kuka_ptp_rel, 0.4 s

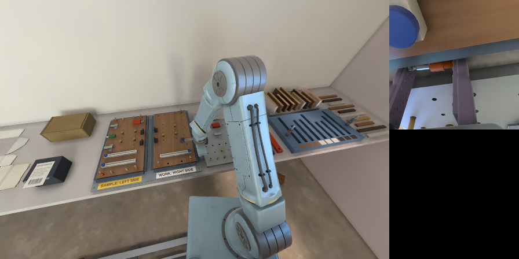R joints -20 36 6 126 -16 21 106, 429 173 3, 0 1 -100, 97 23 0, 42. Torso joints 487. Base. Head 2 49. Camera 18 187 655, 65 2 -76, 3 -100 0

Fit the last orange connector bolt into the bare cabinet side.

PTP_REL {A1 3.64, A2 -4.85, A3 6.65, A4 -3.19, A5 -6.50, A6 10.71, A7 -16.87}
GRIP(32.9)
